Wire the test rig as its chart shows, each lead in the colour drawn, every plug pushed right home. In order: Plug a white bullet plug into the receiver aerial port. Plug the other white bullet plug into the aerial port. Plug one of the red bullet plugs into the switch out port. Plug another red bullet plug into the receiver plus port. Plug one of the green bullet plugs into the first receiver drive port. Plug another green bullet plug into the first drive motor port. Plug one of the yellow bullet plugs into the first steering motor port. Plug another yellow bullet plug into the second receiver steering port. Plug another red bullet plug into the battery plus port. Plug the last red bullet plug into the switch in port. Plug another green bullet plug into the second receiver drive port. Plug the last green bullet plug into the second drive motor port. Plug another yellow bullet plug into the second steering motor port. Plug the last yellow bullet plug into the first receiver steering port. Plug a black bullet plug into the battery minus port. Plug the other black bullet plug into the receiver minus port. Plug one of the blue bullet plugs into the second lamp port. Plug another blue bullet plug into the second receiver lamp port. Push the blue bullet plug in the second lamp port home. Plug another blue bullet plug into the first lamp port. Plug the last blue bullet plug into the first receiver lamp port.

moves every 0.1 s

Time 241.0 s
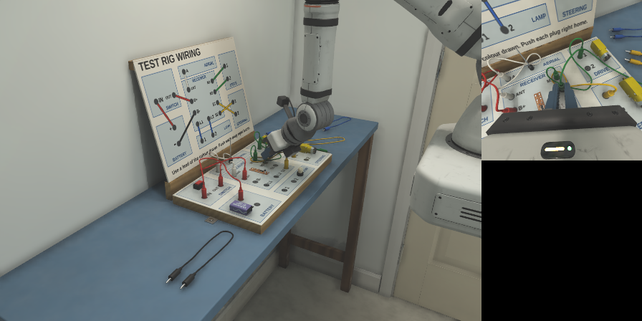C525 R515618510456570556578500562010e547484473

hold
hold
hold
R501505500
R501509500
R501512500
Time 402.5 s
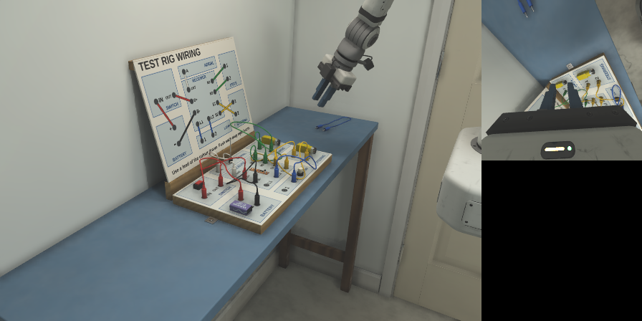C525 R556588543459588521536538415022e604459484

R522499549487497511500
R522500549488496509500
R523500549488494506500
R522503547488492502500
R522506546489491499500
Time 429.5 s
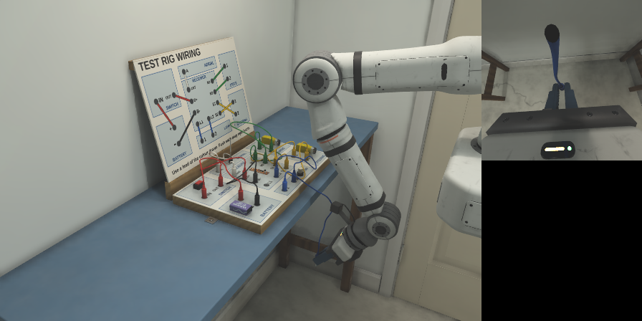C525 R549676468446577534552500585010e538549462

hold
hold
R503489503500499500500
R505477506500498500500
R508463511500495500500
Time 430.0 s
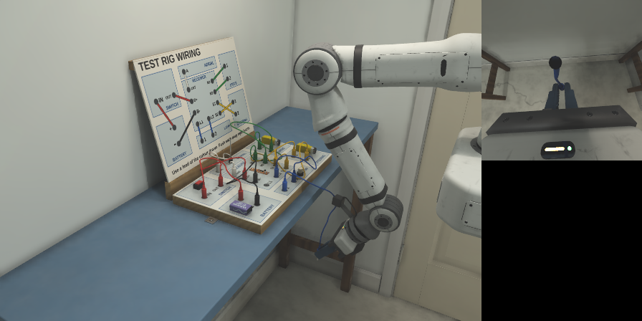C525 R550671470445577533551499586010e539546466

R510454514500491500500
R511448516500485500500
R511448516500482500500
R509457513500483500500
R507467509500486500500
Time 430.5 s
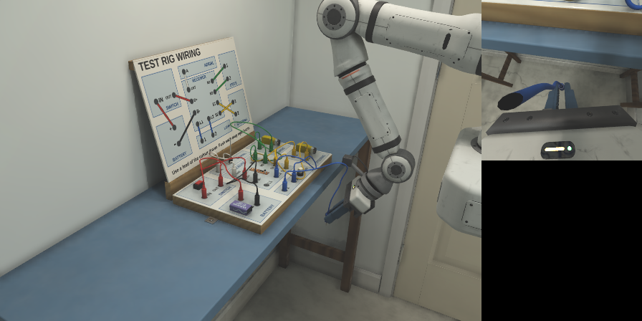C525 R555647477439577518528499596010e555522492

R505473507500488500500
R505474508499488499500
R505474508499489499500
R505474508500489500500
R505474507500489500500
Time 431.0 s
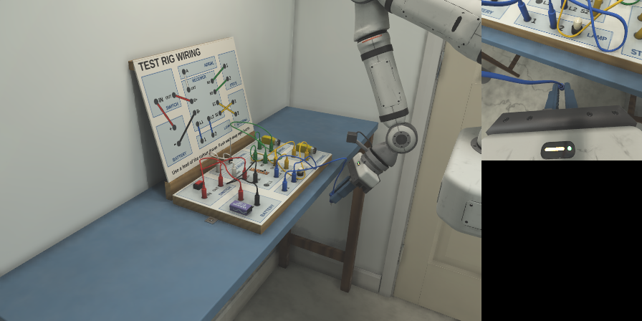C525 R558634480437577506508499600010e571504502

R505473508500488500500
R505466509499486500500
R504460510499483500500
R499458509500482499500
R491460507500482499500
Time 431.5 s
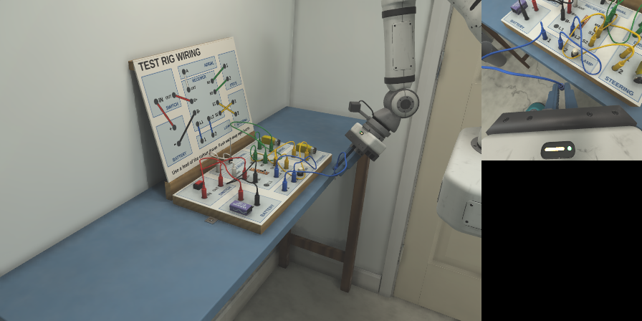C525 R559616485438578489482499598010e589480500

R476465502500482499500
R466471498500481500500
R465481494500483500500
R469489494500487500500
R472494494500489500500
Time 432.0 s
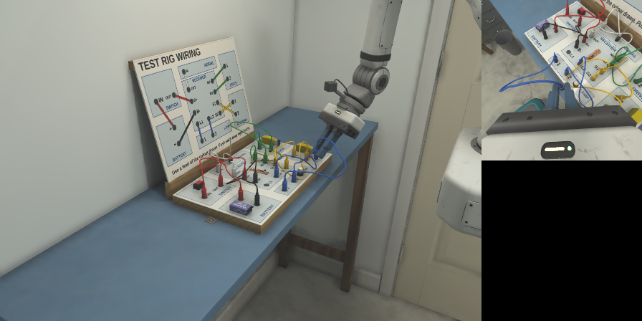C525 R544606484444579473456499590010e589468486

R471494494500489500500
R462494491500487500500
R453495489500486500500
R446499487500489500500
R448505488500494500500
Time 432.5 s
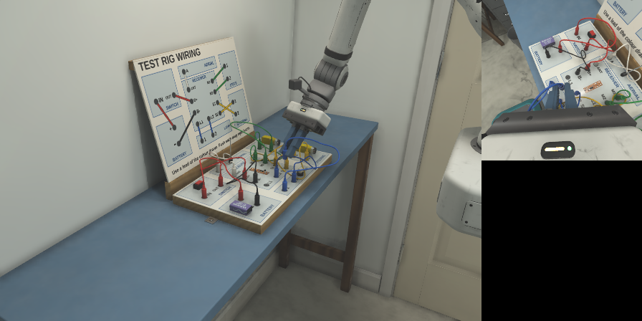C525 R522604479452579463438500579010e578470479

R461516491500498501500
R477526495
R490527498
R497520500
R500510500500500500500
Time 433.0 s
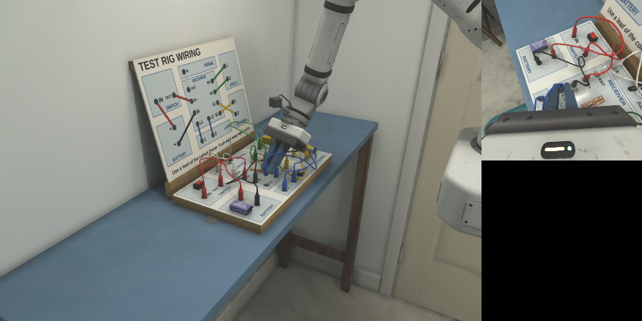C525 R513614477451579462438499578010e568480480

hold
hold
R501500500
hold
hold
R501503499
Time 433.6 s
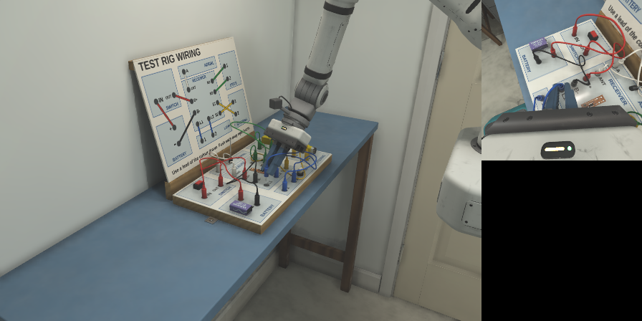C525 R514615478452579462438499578010e567481480

R502505498
R502506498
R501506500
R500505500
R500504500
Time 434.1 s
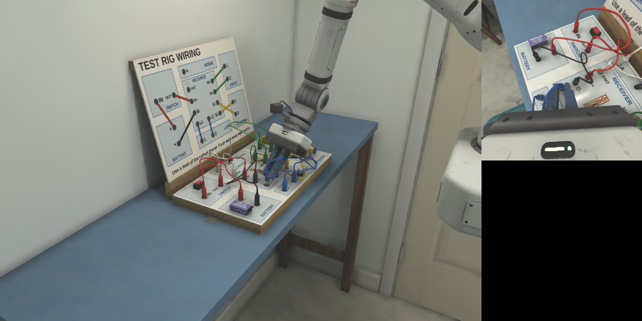C525 R514618477452579462437499578010e566483481

R500504500
R501504500
R501503500
hold
hold
hold
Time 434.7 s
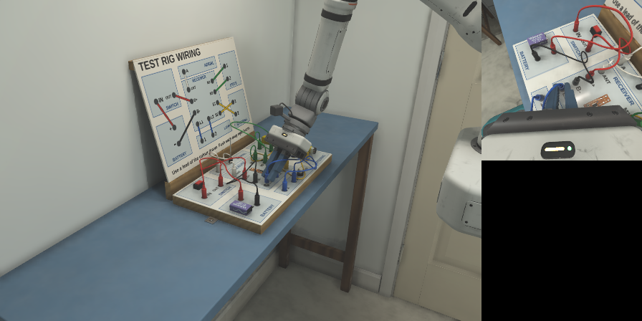C525 R514619477451578462438499578010e566484482

R500505500
R500508500
R500511500
R500512500
R500510500
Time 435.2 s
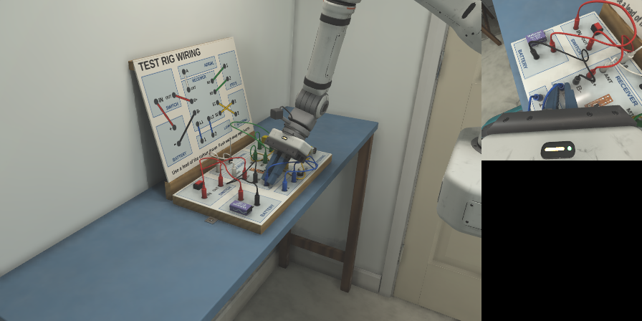C525 R514621477451578461437499578010e565487483

hold
R500504500
R500501500
R500500500
hold
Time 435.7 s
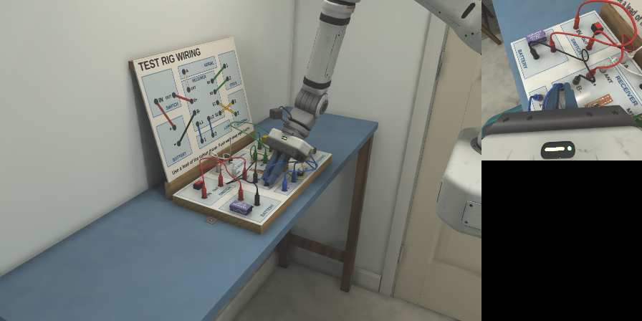C525 R514621477451579462437499578010e565486482

hold
R500500500500500500515
R500500500500500500512
hold
hold
hold
